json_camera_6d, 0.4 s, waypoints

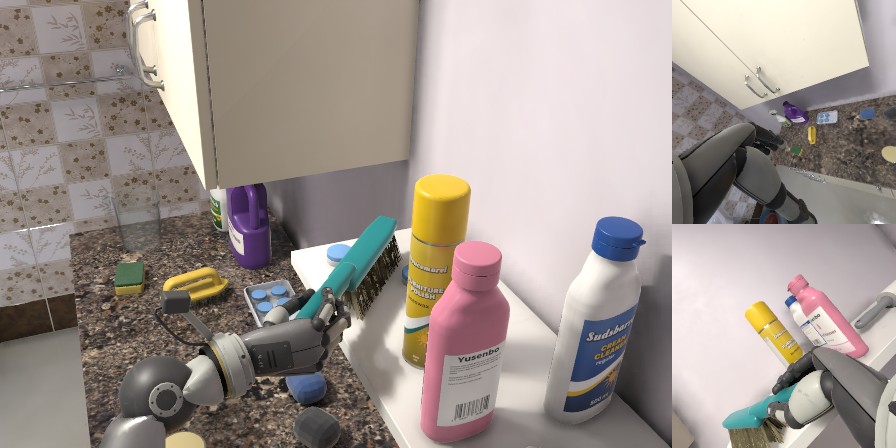R -15 81 768, 38 -42 83, 92 4 -40, 11, tips 13 23 105, 18 43 104, 3 51 106, -11 43 103, -23 44 92. L -547 -158 911, -1 86 50, -41 46 -79, 81, tips 13 10 103, 18 -89 104, 3 -89 105, -11 -90 102, -24 -88 86. Camera 1877, 1 -86 -50
{"right": {"position": [-0.015, 0.081, 0.768], "rotation": [-0.133, -0.907, -0.400, 0.917, 0.041, -0.397], "gripper": 0.011, "thumb": [0.013, 0.023, 0.105], "index": [0.018, 0.043, 0.104], "middle": [0.003, 0.051, 0.106], "ring": [-0.011, 0.043, 0.103], "little": [-0.023, 0.044, 0.092]}, "left": {"position": [-0.547, -0.158, 0.911], "rotation": [0.913, 0.212, -0.348, -0.407, 0.458, -0.790], "gripper": 0.081, "thumb": [0.013, 0.010, 0.103], "index": [0.018, -0.089, 0.104], "middle": [0.003, -0.089, 0.105], "ring": [-0.011, -0.090, 0.102], "little": [-0.024, -0.088, 0.086]}}

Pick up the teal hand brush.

{"right": {"position": [-0.015, 0.082, 0.767], "rotation": [-0.132, -0.906, -0.402, 0.917, 0.042, -0.396], "gripper": 0.014, "thumb": [0.013, 0.022, 0.105], "index": [0.018, 0.044, 0.104], "middle": [0.002, 0.051, 0.106], "ring": [-0.011, 0.044, 0.103], "little": [-0.023, 0.045, 0.092]}, "left": {"position": [-0.547, -0.158, 0.911], "rotation": [0.913, 0.212, -0.348, -0.407, 0.458, -0.790], "gripper": 0.081, "thumb": [0.013, 0.010, 0.103], "index": [0.018, -0.089, 0.104], "middle": [0.003, -0.089, 0.105], "ring": [-0.011, -0.090, 0.102], "little": [-0.024, -0.088, 0.086]}}
